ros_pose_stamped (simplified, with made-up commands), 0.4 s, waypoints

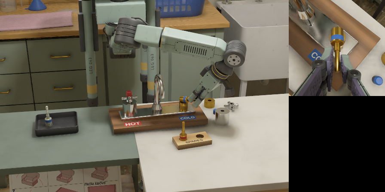R 605 232 89, -39 -41 -83, -72 69 -1, 12. Camera 2087 -123 838, -89 10 -44, 12 99 -2
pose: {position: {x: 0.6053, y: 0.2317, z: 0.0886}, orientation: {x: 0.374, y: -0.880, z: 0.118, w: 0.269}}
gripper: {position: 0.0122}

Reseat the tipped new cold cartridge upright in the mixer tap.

pose: {position: {x: 0.6054, y: 0.2318, z: 0.0888}, orientation: {x: 0.374, y: -0.880, z: 0.118, w: 0.269}}
gripper: {position: 0.0000}
